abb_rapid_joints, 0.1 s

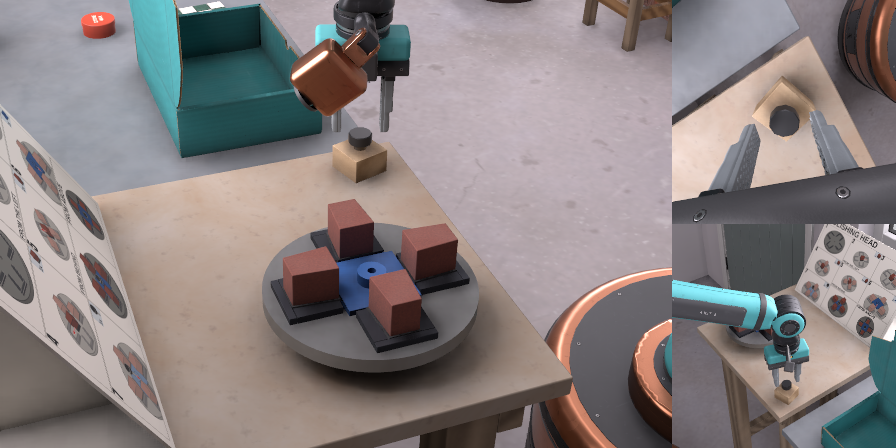R joints 42 -4 114 0 70 -97, 461 -354 72, 0 0 -100, -82 58 0, 48. Camera 1159 538 725, -48 -65 -58, -81 59 1
MoveAbsJ [41.5,-4.4,113.7,0.2,70.5,-96.5], vmax, fine, tool0;
g_MoveTo 48.3;

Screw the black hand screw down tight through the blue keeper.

MoveAbsJ [41.3,-3.9,115.3,-0.3,68.6,-96.1], vmax, fine, tool0;
